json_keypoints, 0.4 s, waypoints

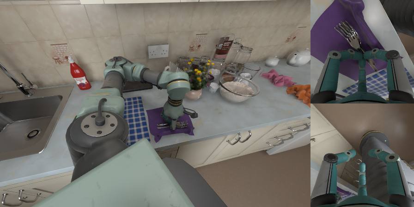R 356 -171 1020, 0 0 -100, -100 0 0, 37, tips 0 -26 147, 23 13 146, -24 14 147. L 329 296 938, 0 0 -100, -57 -82 0, 2, tips 0 12 132, 7 -4 132, -6 -3 132. Base. Head 55 45. Camera 72 67 1415, 40 58 -71, 82 -57 0
{"right": {"points": [356.2, -171.1, 1139.8, 385.1, -171.2, 1019.8, 327.6, -171.2, 1019.8], "thumb": [0.0, -26.4, 146.5], "index": [23.0, 13.4, 146.3], "middle": [-23.5, 13.7, 146.6]}, "left": {"points": [329.7, 296.5, 1058.3, 323.2, 287.1, 938.4, 335.8, 305.2, 938.3], "thumb": [0.0, 12.0, 132.0], "index": [7.0, -4.4, 131.5], "middle": [-5.9, -3.5, 131.9]}, "base": [0.0, 0.0, 0.000], "head": [0.960, 0.784]}

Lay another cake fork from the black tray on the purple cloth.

{"right": {"points": [356.1, -171.1, 1139.8, 384.9, -171.1, 1019.9, 327.7, -171.1, 1019.8], "thumb": [0.0, -26.1, 146.4], "index": [23.6, 13.9, 146.8], "middle": [-23.5, 13.5, 146.7]}, "left": {"points": [329.2, 296.8, 1047.8, 323.6, 287.8, 927.8, 335.0, 304.2, 927.7], "thumb": [0.0, 9.7, 130.7], "index": [4.0, -2.5, 129.3], "middle": [-1.9, -1.2, 129.2]}, "head": [0.957, 0.784]}
